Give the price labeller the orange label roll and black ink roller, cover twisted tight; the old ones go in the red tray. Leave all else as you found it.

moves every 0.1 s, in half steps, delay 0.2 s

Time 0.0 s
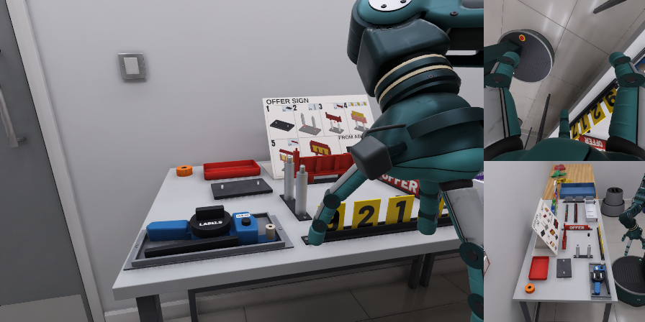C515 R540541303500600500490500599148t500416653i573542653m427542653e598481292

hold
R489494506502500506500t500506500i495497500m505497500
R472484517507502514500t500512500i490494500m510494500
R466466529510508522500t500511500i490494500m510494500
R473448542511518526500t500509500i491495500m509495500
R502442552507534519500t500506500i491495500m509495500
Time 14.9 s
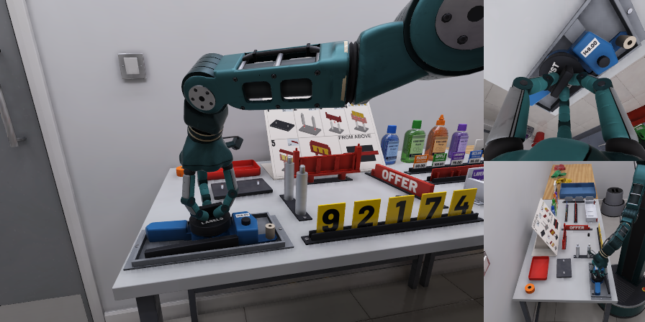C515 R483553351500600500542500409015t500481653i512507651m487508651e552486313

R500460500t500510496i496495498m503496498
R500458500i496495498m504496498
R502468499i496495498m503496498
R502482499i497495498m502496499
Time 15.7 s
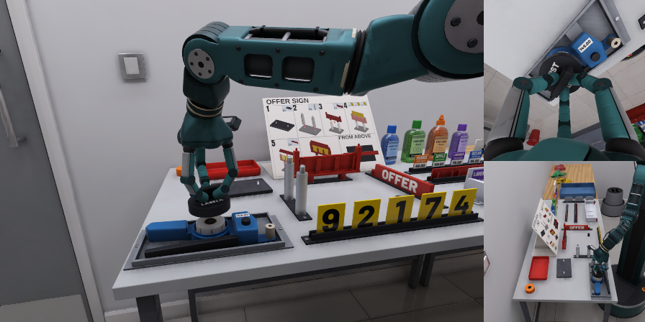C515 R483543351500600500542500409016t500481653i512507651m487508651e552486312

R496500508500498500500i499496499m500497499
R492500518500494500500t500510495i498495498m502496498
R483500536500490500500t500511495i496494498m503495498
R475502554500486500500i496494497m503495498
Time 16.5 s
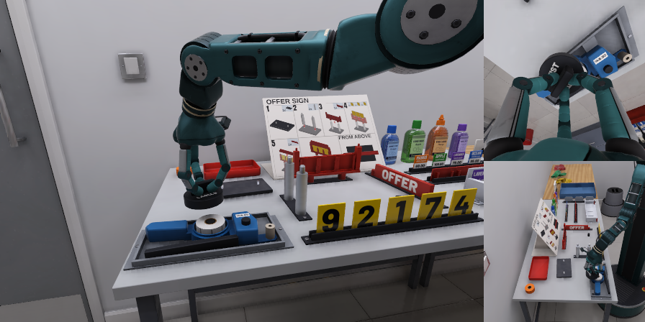C515 R476545366500600500555500416015t500481652i512507650m487508651e544481321

R479536546500488500500i497494498m502495498
R484544531502492499500i497494498m502495498
R491538516503496501500i497494498m502495498
R498530505501498502500i497493498m502495499
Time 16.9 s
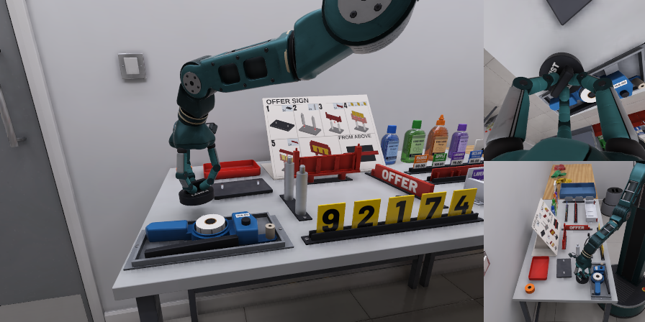C515 R471552377500600500562499422015t500481652i512507650m487508650e534472330

R502522499i497493498m502495499
R502516499i497493498m502495499
R502516499i497493497m502495498
R500514500t500508497i498495498m501496499
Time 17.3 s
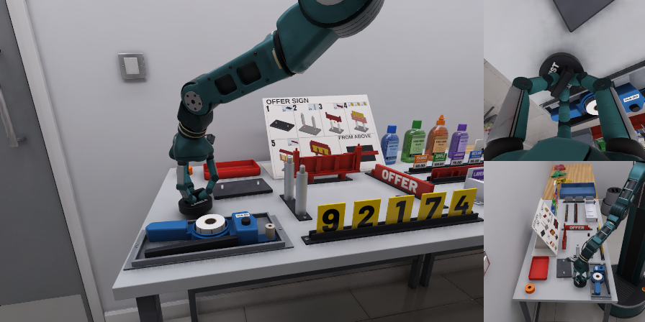C515 R470557377500600500563500423015t500481652i512507651m487508651e531469333

R500510500t500503499i499498500m500499500
Rt500499500i501500500m499500500
Ri501501500m499501500
Rt500499500i502501500m498501500
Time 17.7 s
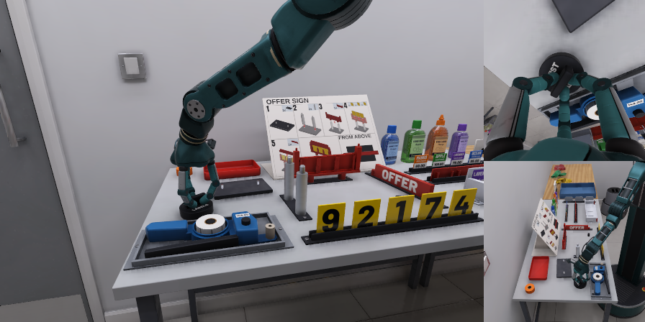C515 R470559377500600500563500422017t500479653i513507651m486508651e529467334

Rt500498499i503501500m497502500
Rt500495499i507504500m494504500
Rt500491500i510506501m491505501
Rt500494500m492505501
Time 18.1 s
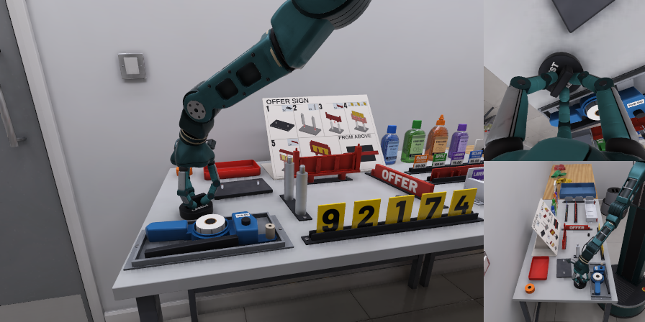C515 R470559377500600500563500422027t500476652i518510651m482510651e529467334

hold
Ri503502501
hold
hold
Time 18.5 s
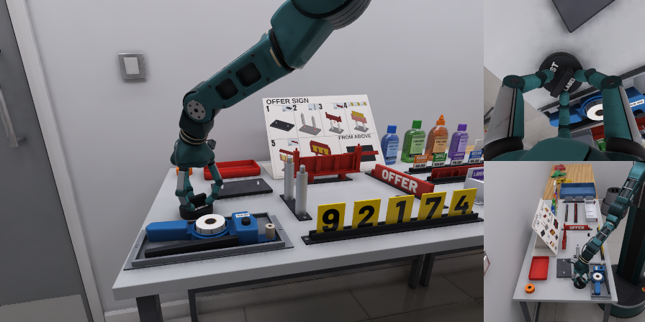C515 R470559377500600500563500422041t500471652i525514652m475514652e529467334

R498490501
R498480501t500497500i503502500m497502500
R501464497t500496501i504502500m496502501
R505454492
R512454474t500498500m498501500
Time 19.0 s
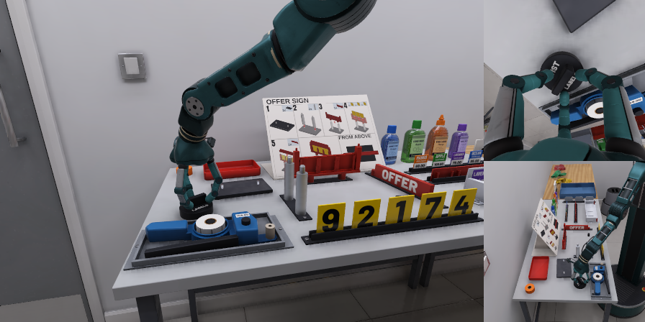C515 R470555377500600500563500422046t500469652i527516653m473516652e533471332

R521464454
R534478430
R540490417
R537498420
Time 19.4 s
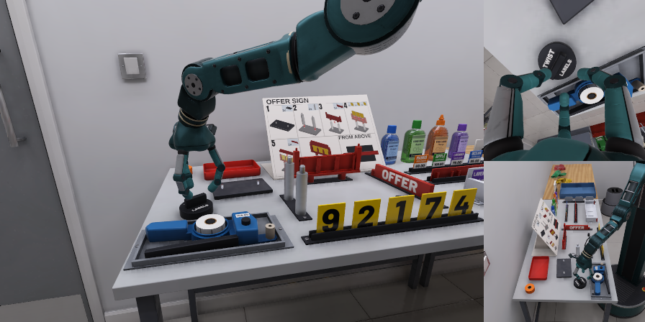C515 R473548371499600500563500422050t500467653i529517653m472516652e543480323

R531500433
R521500454
R513500472
R504500488
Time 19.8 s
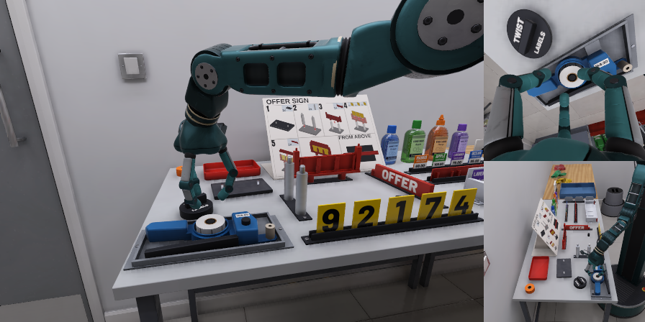C515 R481547354499600500563501423050t500467652i529517653m471517652e553486314

R501502496
hold
hold
hold
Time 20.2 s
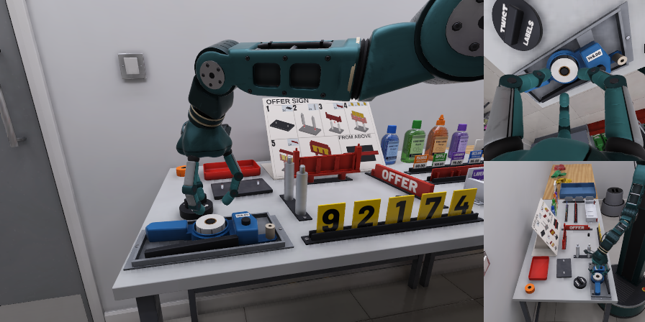C515 R482547353500600500563500422050t500467652i529517653m471517652e554487313

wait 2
R500512500
R500524500
R501532502
R501534502
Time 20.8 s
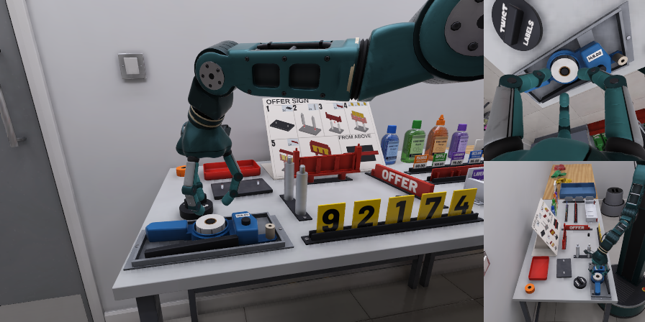C515 R482549353500600500563500422050t500467652i529517653m471517652e554487313

R501532502
R500524500
R500514500
hold
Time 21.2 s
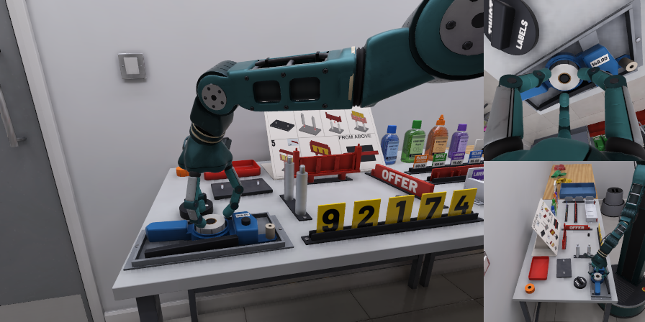C515 R482556353500600500563500423050t500467652i529517653m471517652e553486314

hold
Rt500503500m502499501
Rt500505500m504498500
Rt500505500
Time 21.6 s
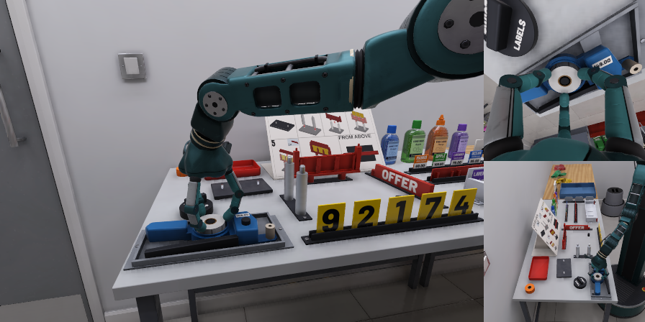C515 R482557353499600500563500422049t500468653i529517653m472516652e553486314

R502502499t500499500m505497500
hold
Rt500499500m505497500
Rm505497500
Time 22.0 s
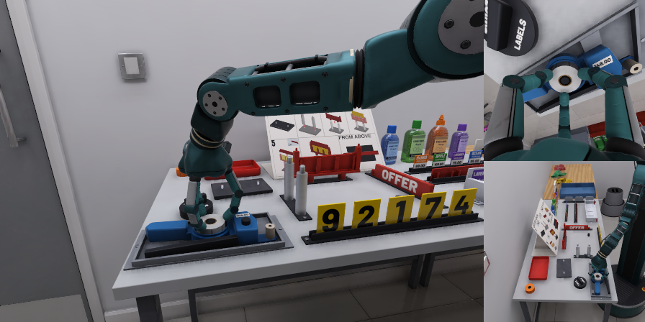C515 R482556353499600500563500422047t500468653i529517653m474515653e553486314

Rt500507498i492495498m509495497
Rt500514495i483490493m517490492
Rt500519493i477487490m523487488
Rt500516494
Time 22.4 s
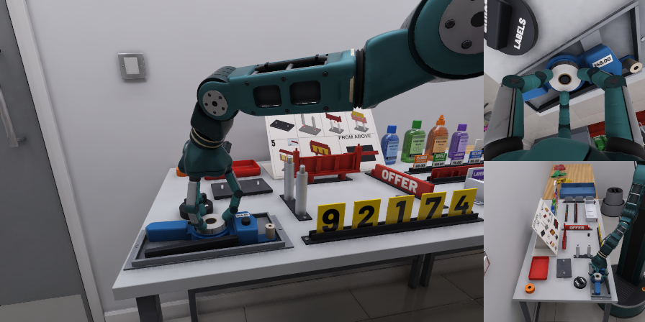C515 R482556353499600500563500422041t500472652i527516652m476514653e553486314

Ri478487490
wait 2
R501498502
R501492502
R501484502
R501476502
R502464499
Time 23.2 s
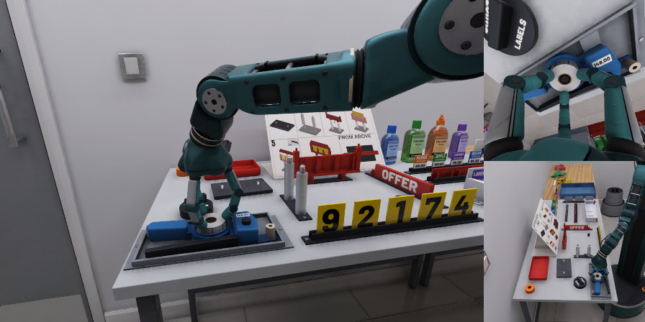C515 R482555353500600500563500422041t500473652i527516652m476514653e553486314

R500456500
R500460500
R500472500
R500488500
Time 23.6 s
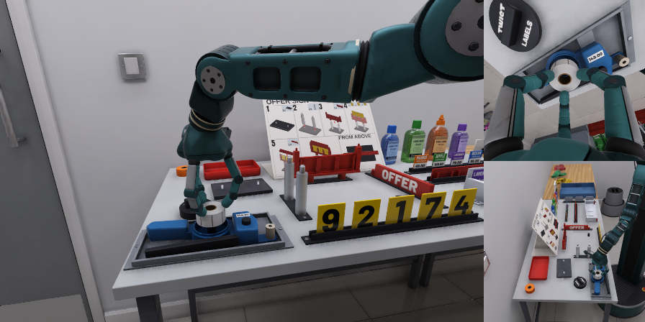C515 R482547353499600500563500422041t500473652i527516652m476514653e554487313

hold
hold
R500488500
R504476499
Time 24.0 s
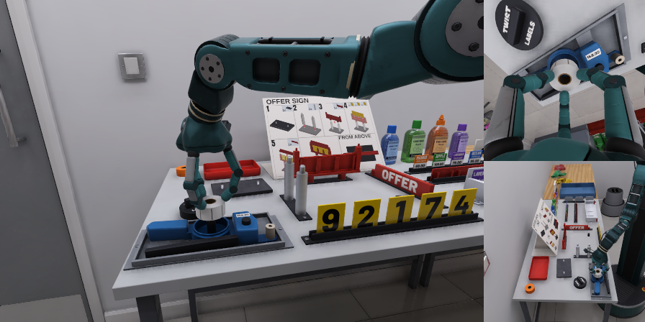C515 R482545353500600500563500422041t500473652i527516652m476514653e554487313

R516464492500498500500
R533460486
R551472477500496500500
R562488473
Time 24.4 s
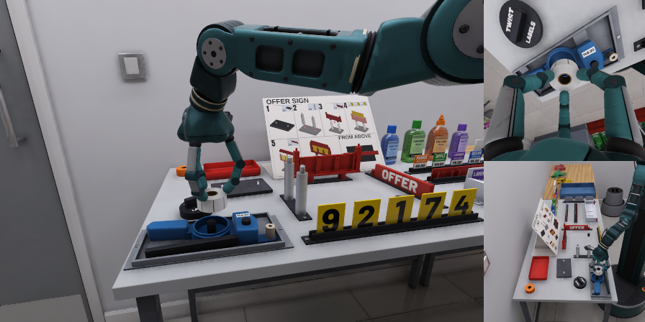C515 R485539351499600500564500423041t500473652i527516652m476514653e558488312

R553498476
R533500486499498498500
R514500493
hold
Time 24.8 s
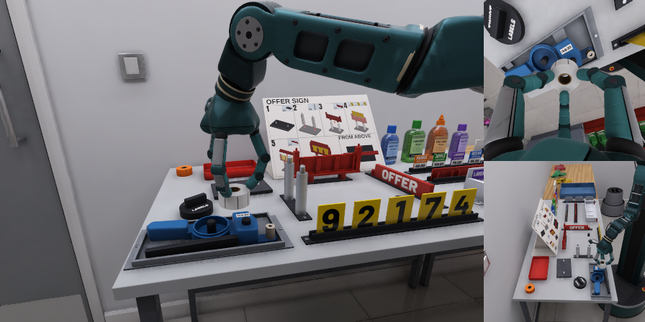C515 R496537347499600500565500424041t500473652i527516652m476514653e567490308

hold
hold
B500500501
B503500509
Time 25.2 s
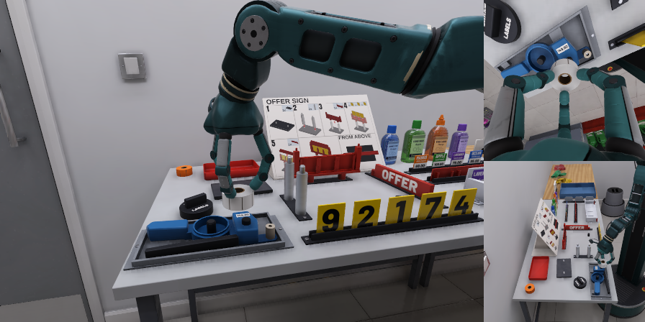C515 R496537346500600500566500425041t500473652i527516652m476514653e568491307

B509500524
B516501540
R494502500 B521501549
B525501555
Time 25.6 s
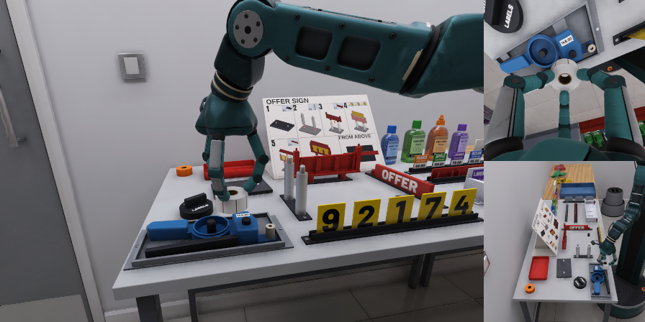C515 R490537340500600500571500430041t500473652i528516652m476514653e564491307

B526501558
B526501558
B523500553
B519500544
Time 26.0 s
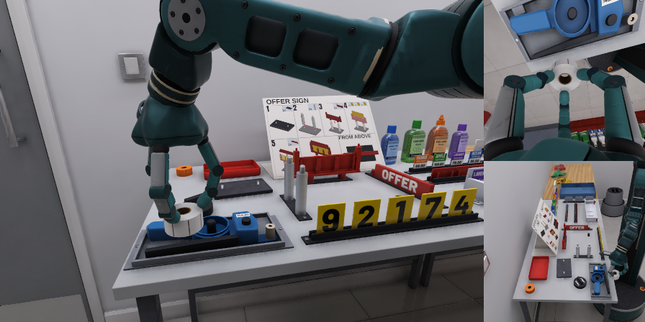C515 R472537324500600500583500445041t500473652i528516652m476514653e551490305

B513500532
B507500518
R503498503 B502499502
R505498502 B502499492
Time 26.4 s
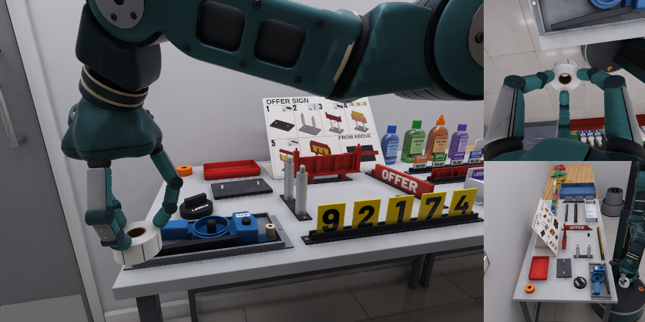C515 R463537314500600500588500453041t500473652i528516653m476514653e544490304

B505499482
B509499472
B512499461
R495502504 B515499452
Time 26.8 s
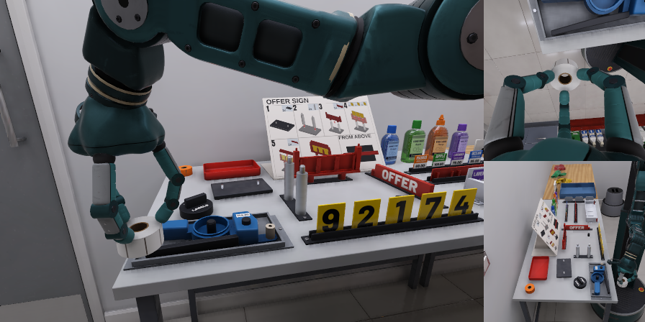C515 R463537320500600500586500449041t500473652i528516653m476514653e543491306

B518499443
B520498435
B522498427
B524498422
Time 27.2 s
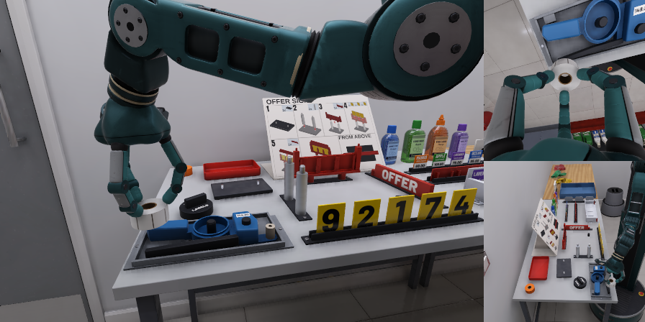C515 R460537339500600500578500437041t500473652i528516653m477514653e538491313

B526497418
B527497414
R501500502 B527497413
B527497414
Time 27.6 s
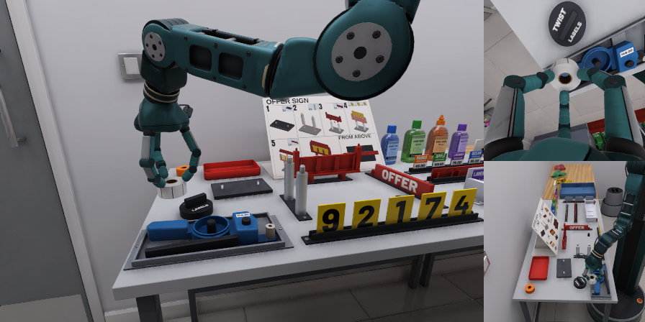C515 R463537372500600500559500419041t500473652i528516653m477513652e532491325

B527497414
B527497416
B526497419
B524497424
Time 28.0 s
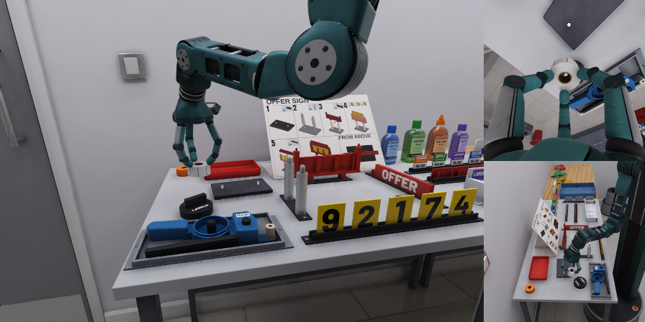C515 R475537402500600500537500407041t500472652i528516653m478513652e529491339

B523497430
B521497437
B519498444
B516498452
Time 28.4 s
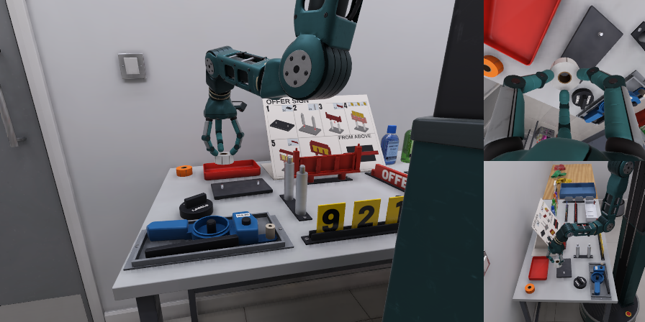C515 R487537422500600500520500402041t500472652i528516653m478513652e530491352

B514498459
R497500499 B511498467
B507498477
R499498498 B504498486
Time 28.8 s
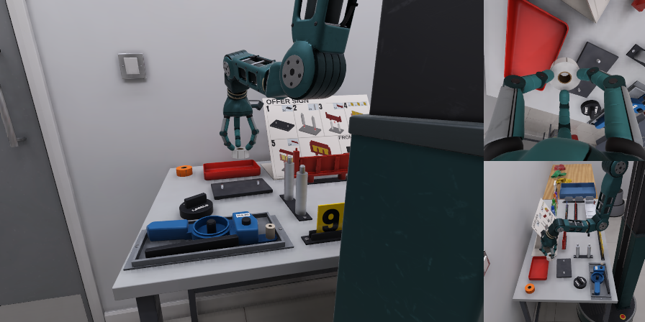C515 R498537434500600500507500400041t500472652i528516653m478513652e531491359

R499498496
hold
hold
hold
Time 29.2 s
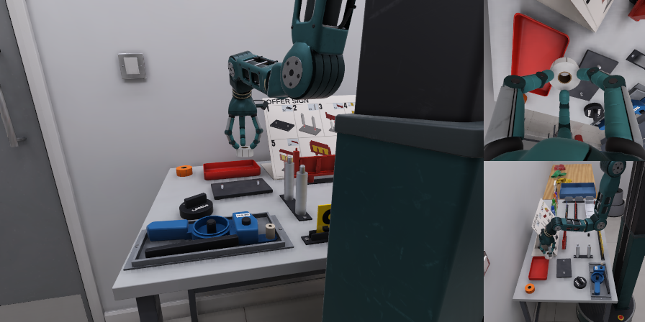C515 R500537436500600500505500400041t500471652i528516653m478513652e531491361

hold
R499492503 B500500500
R495482508500498500500
R485480523500492500500
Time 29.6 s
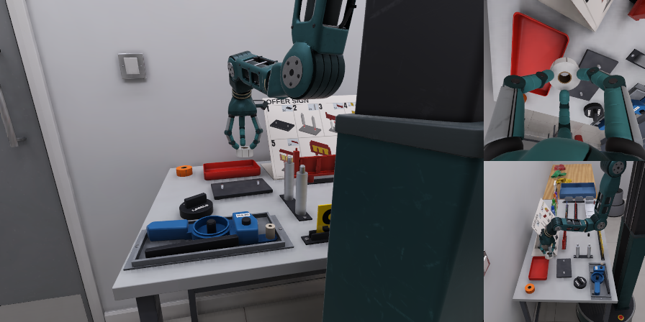C515 R500537436500600500505500400041t500471652i528516653m478513652e531490361

R476488539500488500500
R473512544500488500500
R476536539500490500500
R484556525500492500500
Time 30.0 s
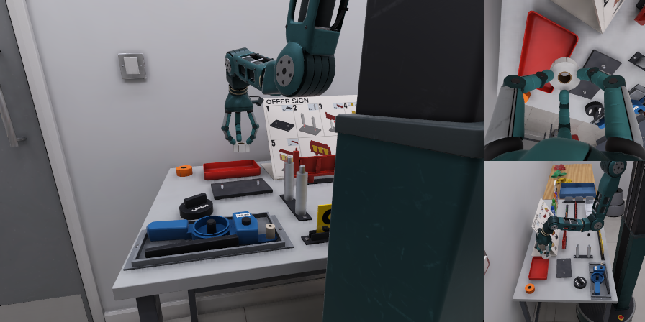C515 R495535442500600500512500401041t500471652i528516653m478513652e528489367

R490562514
R498550505
R501532502
R503516509
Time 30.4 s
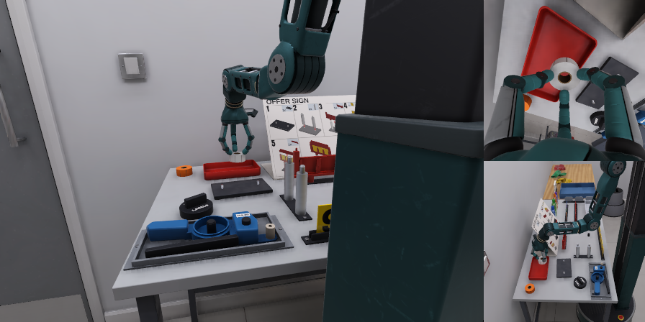C515 R493547446500600499515499401041t500471652i528516653m478513652e526488371

R506506517
R508500523
R508498523
hold
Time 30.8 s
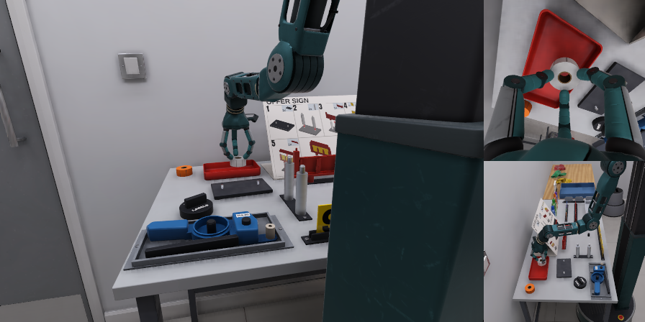C515 R494549449500600500515500401041t500471652i528516653m478513652e526487373

R501500504
hold
hold
hold
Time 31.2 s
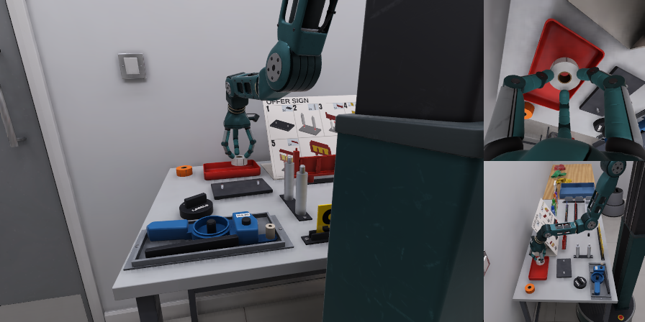C515 R495549451500600500515500401041t500471652i528516653m478513652e526487374

R501508504
R500516506
R499524509
R498530507
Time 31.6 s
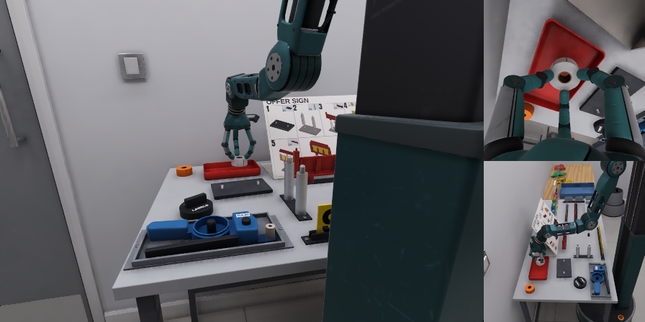C515 R495551452500600500515500401041t500471652i528516653m478513652e525487375

R499528504
R501522502
R500510500t500512495i483490492m514492493
Rt500502498i493496497m502499498
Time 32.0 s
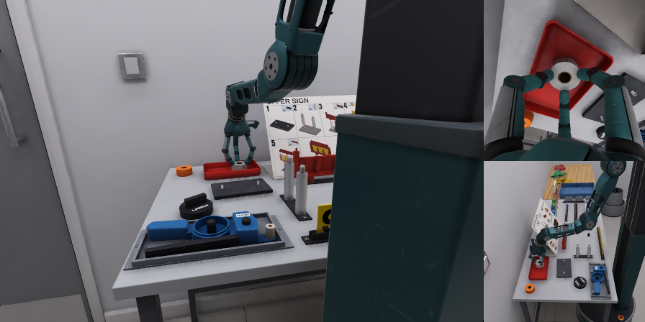C515 R494556452500600500515500401041t500471652i528516653m478513652e525486377

Rt500495500i501501499m493504500
R500500500t500494501i502501500m492505501
Rm492505501
Rm496502501
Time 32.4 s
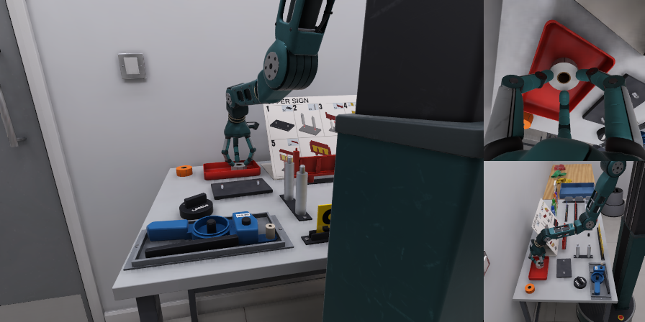C515 R494557452500600500515500401046t500468652i528516652m474515652e525486377

hold
hold
Rm501500500
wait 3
R500498500e501510497
Re502522495
Re504532494
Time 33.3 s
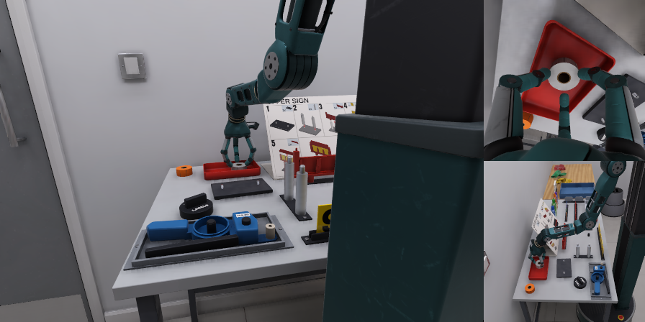C515 R494557452500600500515500401052t500465653i529517653m470517653e525486376

Re502536495
Re503538497
R500500500e501536497
Re501532497
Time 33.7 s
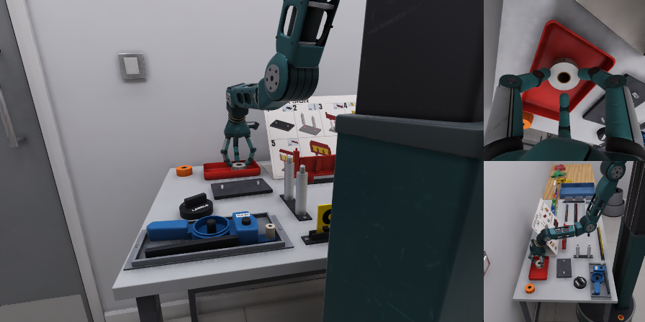C515 R494557452500600500515500401052t500465653i529517653m470517653e525494375

R500502500e502524499
Re500514500
hold
hold
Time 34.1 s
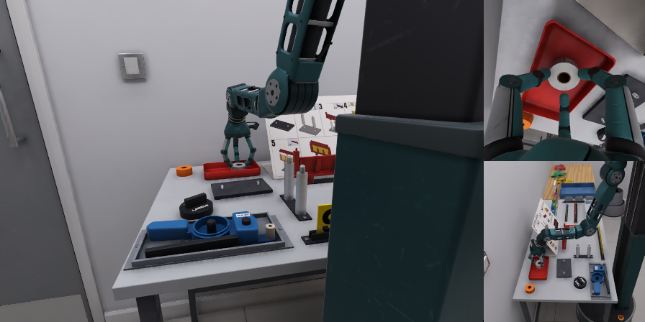C515 R494557452500600500515500401052t500465653i529517653m470517653e525499375

hold
R500500500
hold
R500496500t500496500i504502500m497502500
R500486500t500493500i507504500m494504500
R494476500500498500500
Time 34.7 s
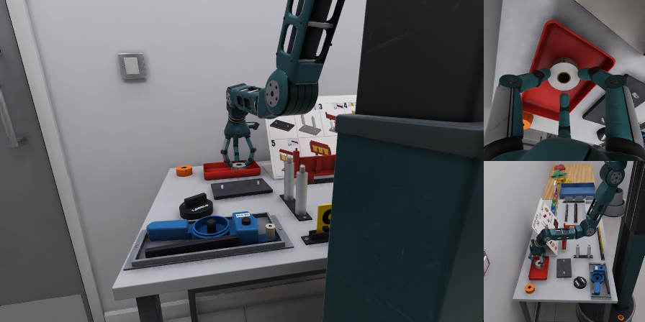C515 R494557452500600500515500401054t500464653i530517653m470517653e525499375

R477466500500496500500
R451464501500492500500
R424472502500488500500
R401482502500486500500
